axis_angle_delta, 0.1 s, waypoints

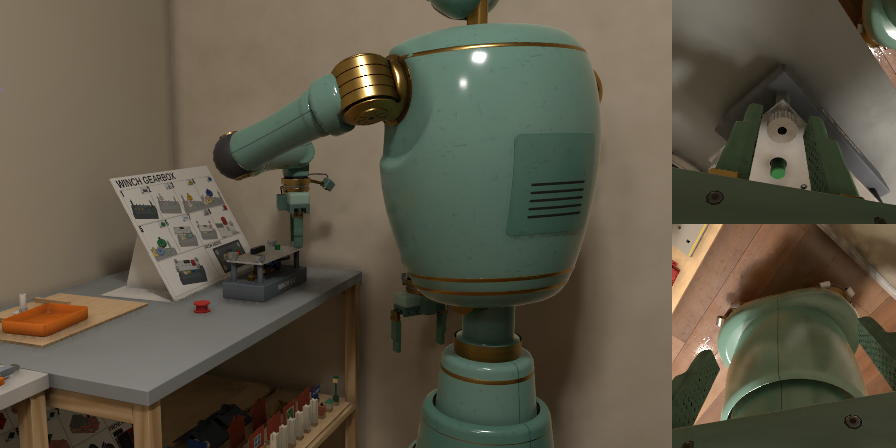R 283 -39 683, 0 0 -100, 0 -100 0, 110. L 501 167 903, 0 0 -100, -96 27 0, 34. Base. Camera -1011 868 1202, 87 -47 -15, -47 -88 0

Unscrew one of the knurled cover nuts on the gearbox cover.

right position: 0.0 0.0 0.1
left position: 0.1 0.1 0.0; rotation: 0.08 -0.31 -0.95 0.4
base: 0.0 0.0 0.0
